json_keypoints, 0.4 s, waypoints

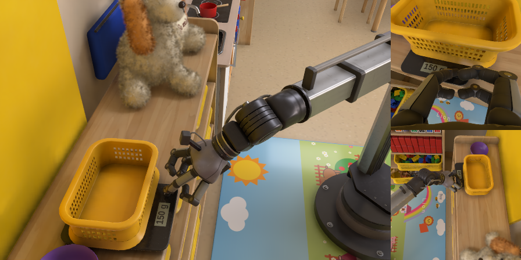R 973 -105 782, 66 -35 -67, -47 -88 0, 0, tips 0 0 147, 18 11 108, -18 11 108, -18 -11 108. Camera 1237 354 1397, -45 -61 -65, -81 59 0
{"arm": {"points": [894.2, -63.4, 861.6, 978.0, -96.1, 781.6, 968.7, -113.8, 781.5], "thumb": [-0.4, -0.2, 146.9], "index": [18.4, 11.3, 108.3], "middle": [-18.4, 11.1, 108.4], "ring": [-18.4, -10.9, 108.4]}}

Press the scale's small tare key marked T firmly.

{"arm": {"points": [852.5, -41.7, 878.2, 946.3, -79.5, 813.0, 936.9, -97.3, 812.8], "thumb": [0.5, -0.3, 146.9], "index": [18.4, 11.1, 108.1], "middle": [-18.4, 11.6, 108.5], "ring": [-18.4, -10.9, 108.8]}}
